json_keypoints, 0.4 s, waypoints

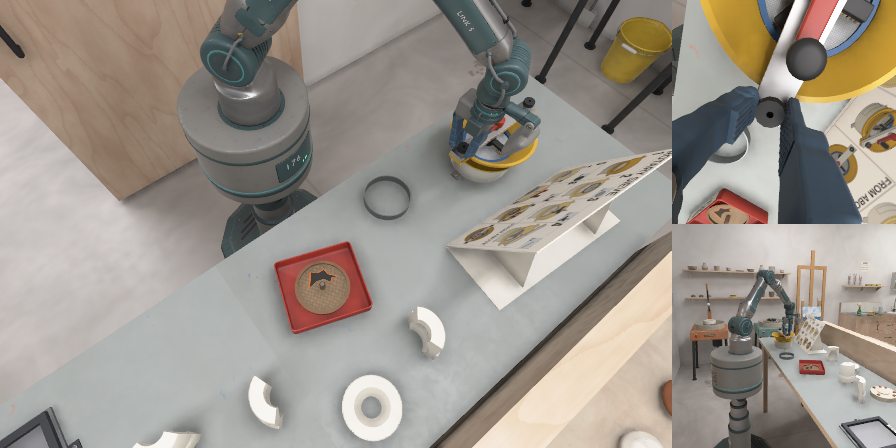R 558 179 147, 0 1 -100, 99 -15 0, 26. Base. Camera 640 -478 928, -26 36 -90, 81 58 0
{"arm": {"points": [557.7, 178.0, 267.0, 534.9, 183.0, 147.1, 580.2, 175.9, 146.9]}, "base": [0.0, 0.0, 0.000]}

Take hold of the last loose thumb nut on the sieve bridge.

{"arm": {"points": [551.5, 168.8, 267.5, 536.3, 192.5, 147.5, 566.8, 145.6, 147.5]}, "base": [0.1, 0.0, 0.000]}
